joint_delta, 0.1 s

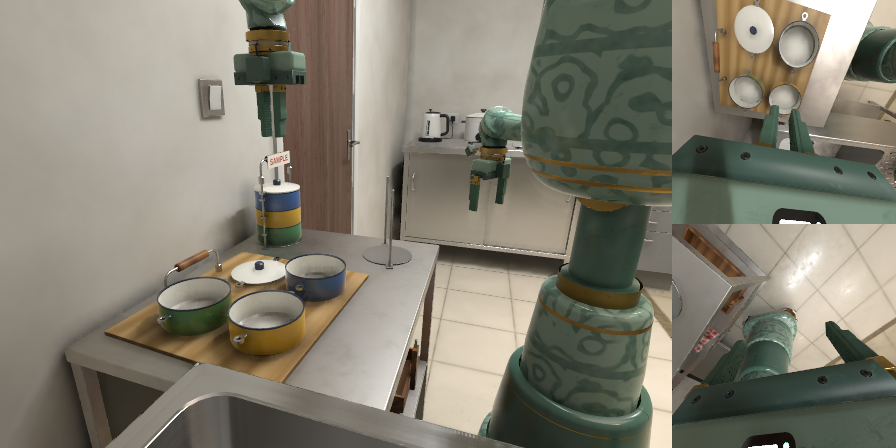R joints 5 0 -8 91 40 -117 48, 361 -196 967, 0 0 -100, 0 -100 0, 110. L joints 33 69 -35 103 111 -115 3, 385 431 1193, 0 -1 -100, -86 -51 1, 16. Torso joints 605. Base. Camera -239 749 1251, 77 -56 -31, -59 -81 0

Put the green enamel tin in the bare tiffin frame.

R499497503510503488503500 L512509489506507504502500 T476 B500500500
